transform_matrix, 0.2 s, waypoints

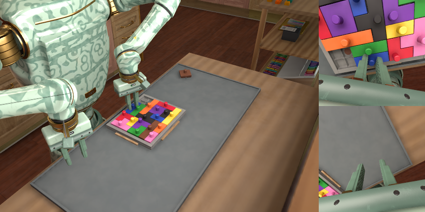R 434 -302 917, 0 0 -100, -35 -94 0, 34. L 353 30 842, -1 0 -100, -42 -91 0, 18. Base. Camera 929 -578 1491, -47 63 -62, 82 57 -3
right matrix: 0.936 -0.352 -0.003 0.434 -0.352 -0.936 0.003 -0.302 -0.004 -0.001 -1.000 0.917; gripper: 0.034
left matrix: 0.909 -0.417 -0.006 0.353 -0.417 -0.909 0.001 0.030 -0.005 0.002 -1.000 0.842; gripper: 0.018
base: 0.000 0.000 0.000

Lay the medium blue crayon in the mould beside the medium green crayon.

right matrix: 0.936 -0.352 -0.004 0.434 -0.352 -0.936 0.002 -0.302 -0.004 -0.001 -1.000 0.917
left matrix: 0.909 -0.416 -0.008 0.353 -0.416 -0.909 0.002 0.031 -0.008 0.001 -1.000 0.841; gripper: 0.027
